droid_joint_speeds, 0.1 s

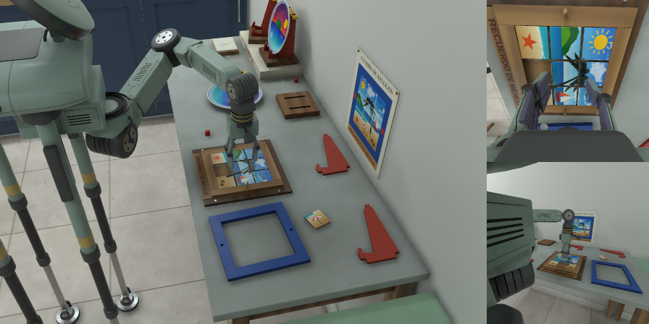R joints -59 107 75 125 68 92 21, 591 -45 60, 0 0 -100, 100 1 0, 63. Torso joints 590. Base. Camera 360 -1109 959, 16 75 -64, 98 -22 0

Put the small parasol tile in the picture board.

[0.65, 0.19, 0.19, -0.53, -0.05, -0.04, -0.41, 0.47, -0.001, 0.000, 0.000, 0.00]
